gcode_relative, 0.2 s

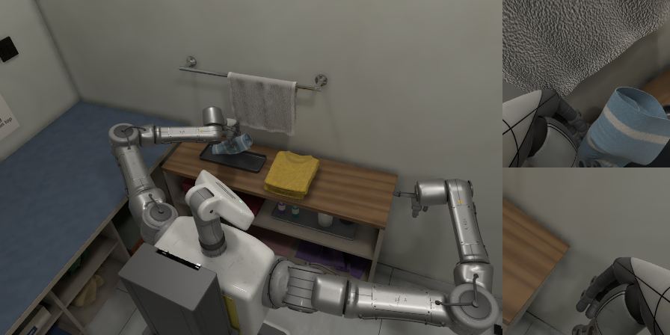R 585 -449 111, 0 0 -100, 100 2 0, 17, tips 16 34 134, 25 67 136, 7 67 135, -11 67 132. L 706 336 83, 0 0 -100, -100 -6 0, 20, tips 15 -31 134, 25 -66 136, 7 -68 136, -11 -60 131. Base. Camera -397 -423 1161, 62 39 -68, 46 -89 -9

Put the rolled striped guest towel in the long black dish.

T1 G91 G1 X0.0 Y0.0 Z0.0 A0.0 B0.0 C0.0 S16.8
T2 G91 G1 X-1.0 Y-2.0 Z-13.2 A0.0 B0.0 C0.0 S5.3
